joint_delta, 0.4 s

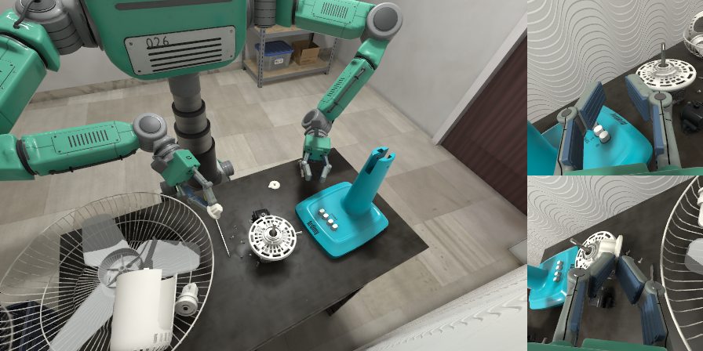R joints 71 40 81 131 -1 73 -40, 499 -98 163, 85 30 -42, -10 -70 -70, 4. L joints 94 49 40 118 -59 54 142, 532 189 153, 80 -59 -6, -59 -80 0, 25. Torso joints 276. Base. Camera 839 -173 649, -56 36 -75, 48 88 6

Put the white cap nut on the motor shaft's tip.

R427422552424373519629496 L499500500499499501502500 B500500500
